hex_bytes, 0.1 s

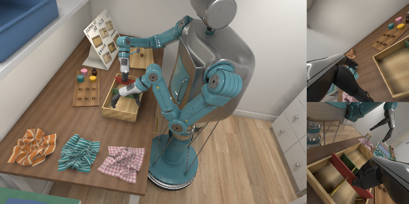R -64 762 951, 5 100 6, 3 5 -100, 0, tips 14 40 125, 18 54 125, 3 52 124. L -34 673 652, 1 100 0, 99 -1 15, 96, tips 15 12 123, 21 -106 124, 4 -106 125. Base. Camera 853, 10 70 71, 99 -14 0

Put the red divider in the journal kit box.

7FF801817800800800FFF800800800800800800800800800800800800800800800000800800800800800800800800800800800800
